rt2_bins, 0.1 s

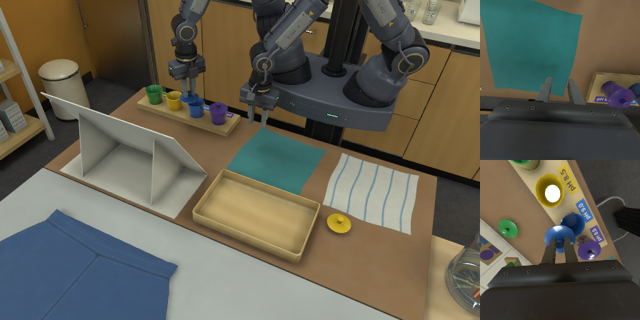R 290 -411 137, 0 0 -100, -87 49 0, 16. L 299 -152 112, 0 0 -100, 1 -100 0, 32. Base. Camera 1170 180 822, -66 -30 -69, -43 90 3

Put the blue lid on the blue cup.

0 119 129 127 128 128 128 255 128 128 128 128 128 128 182 128 128 128
